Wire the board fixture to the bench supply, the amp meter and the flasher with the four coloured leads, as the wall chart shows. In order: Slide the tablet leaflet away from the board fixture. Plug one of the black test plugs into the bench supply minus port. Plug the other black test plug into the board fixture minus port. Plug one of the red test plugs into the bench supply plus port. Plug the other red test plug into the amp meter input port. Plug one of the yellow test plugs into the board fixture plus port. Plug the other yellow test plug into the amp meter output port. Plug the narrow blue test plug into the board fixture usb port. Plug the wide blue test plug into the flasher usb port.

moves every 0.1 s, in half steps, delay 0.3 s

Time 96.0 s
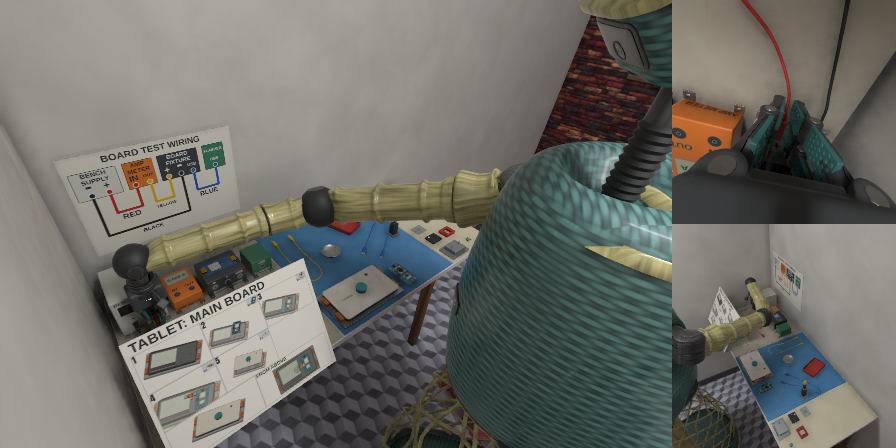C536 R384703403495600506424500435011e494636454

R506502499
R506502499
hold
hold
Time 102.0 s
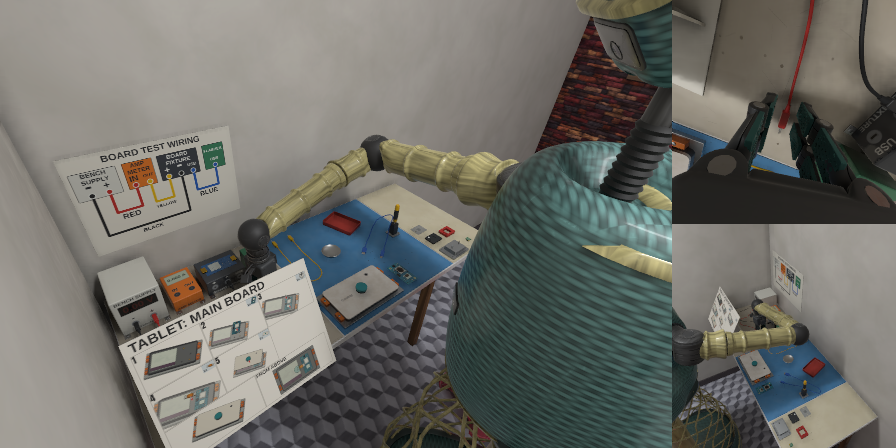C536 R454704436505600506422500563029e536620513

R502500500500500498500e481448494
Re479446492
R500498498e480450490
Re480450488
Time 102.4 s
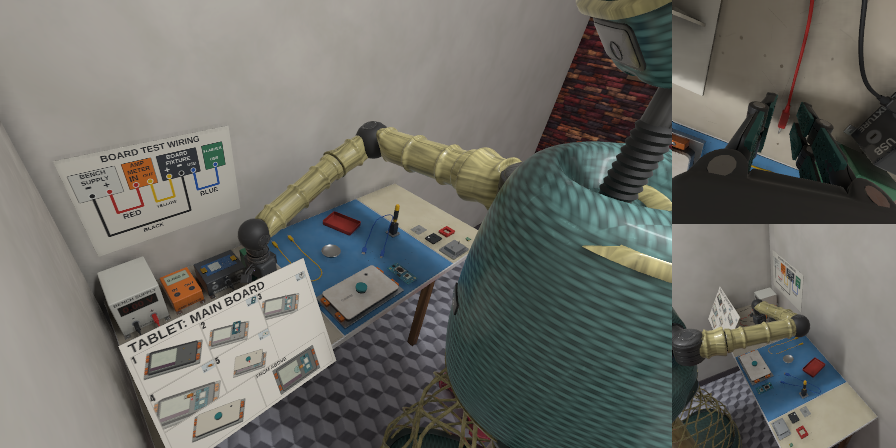C536 R454704436505600506422500563029e532608512

hold
Re486460491
hold
hold
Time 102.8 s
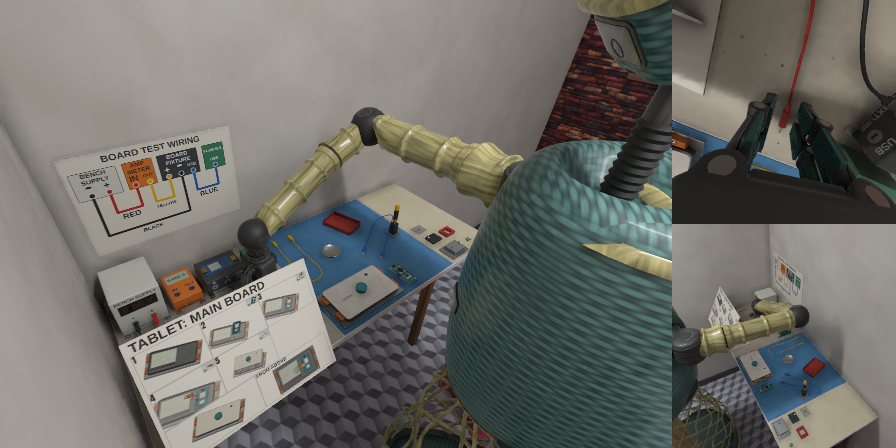C536 R454703436506600506422501563029e528597510

hold
hold
hold
R498500500
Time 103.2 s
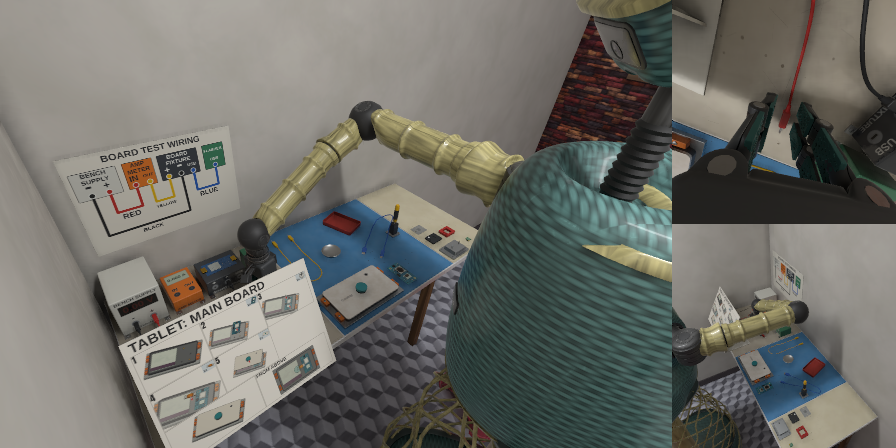C536 R454703435506600506422501563029e526592509

R496504499
R494506499
R494508499
R496510497
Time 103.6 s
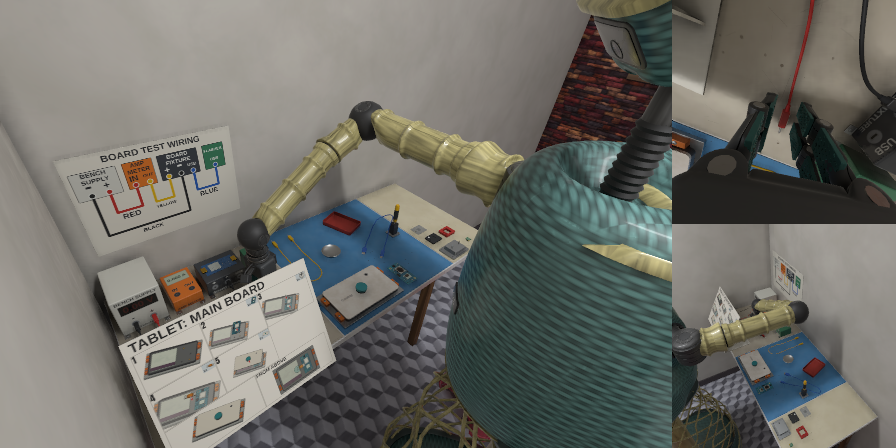C536 R454704436506600506422501563029e526592509

R498510498
R500510500
R500510500
R500510498
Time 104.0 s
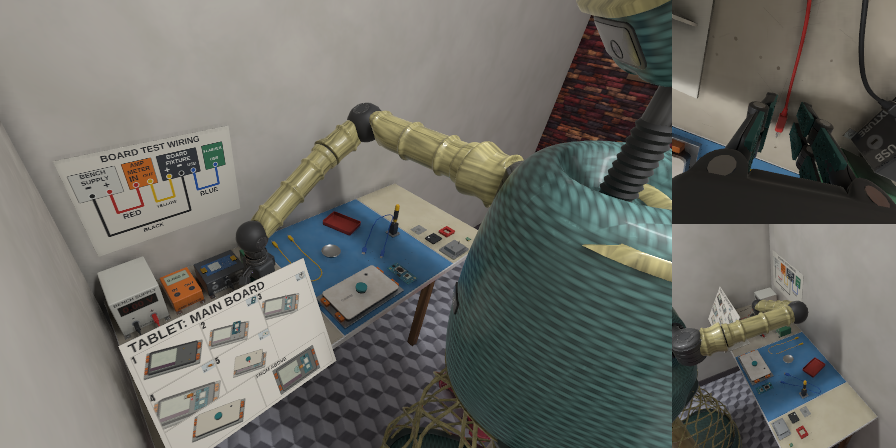C536 R453706435506600506422501563029e525593508

R500510498
R500510498
R500510500
R500500500
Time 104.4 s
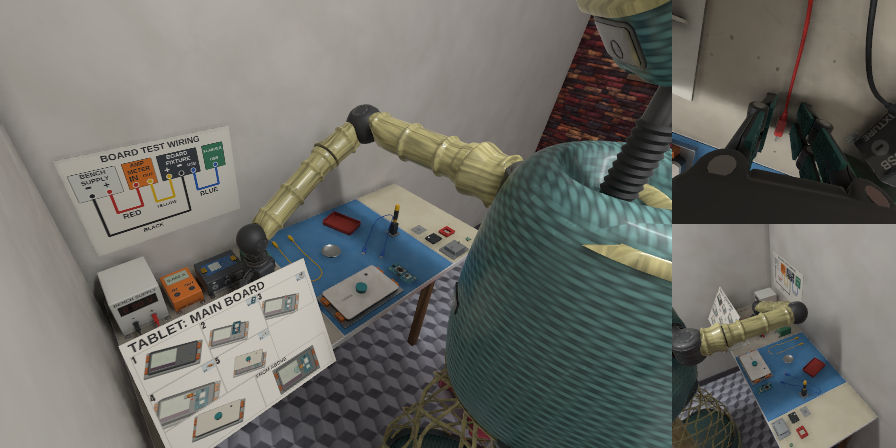C536 R453708436506600506422501563029e524594507

hold
hold
hold
hold
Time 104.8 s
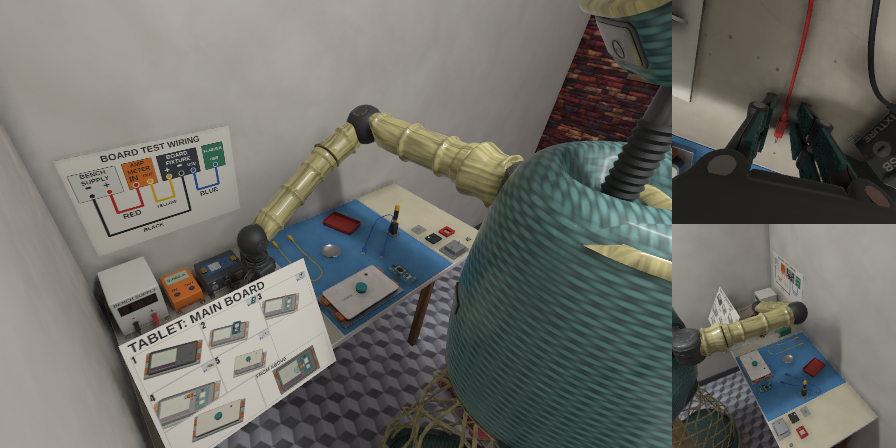C536 R453708436505600506422501563029e524594507

hold
R500500500500500500471
hold
hold
hold
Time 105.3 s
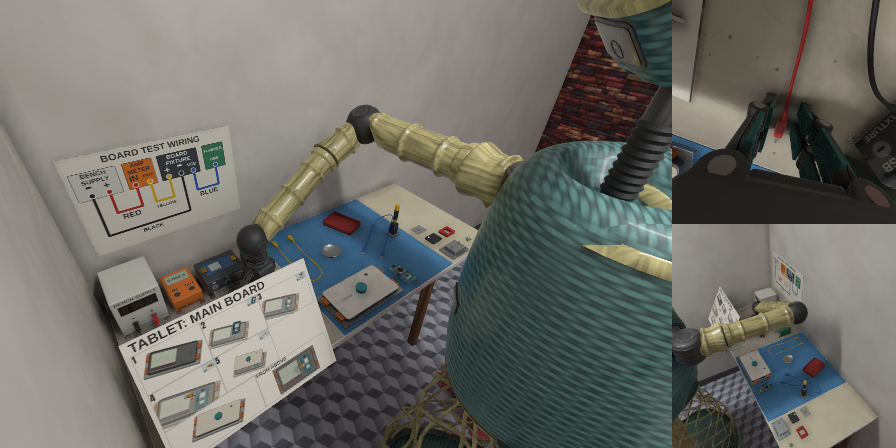C536 R453709436506600506422501563029e524594507

hold
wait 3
R500492498
R498482498
R494470499499504504500
